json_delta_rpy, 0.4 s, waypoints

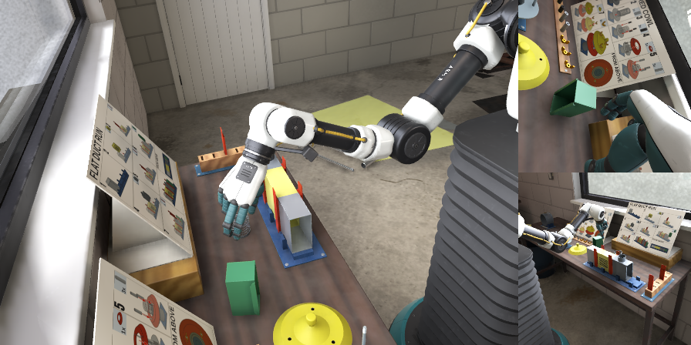R 669 -138 945, 19 -16 -97, 71 70 2, 69, tips 15 4 125, 24 89 126, 7 89 125, -10 40 66, -22 40 60. Base. Camera 809 524 1521, -23 -80 -56, -94 34 -10

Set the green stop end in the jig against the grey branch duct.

{"arm": {"position": {"x": 39.2, "y": 75.6, "z": -17.0}, "rotation": {"roll": -6.4, "pitch": -4.5, "yaw": 19.3}, "thumb": {"thumb_x": 0.1, "thumb_y": 0.1, "thumb_z": 0.0}, "index": {"index_x": 0.0, "index_y": 0.2, "index_z": 0.0}, "middle": {"middle_x": -0.1, "middle_y": -0.7, "middle_z": 0.5}, "ring": {"ring_x": 0.0, "ring_y": -0.1, "ring_z": 0.0}, "little": {"little_x": -0.1, "little_y": 0.1, "little_z": -0.2}}}
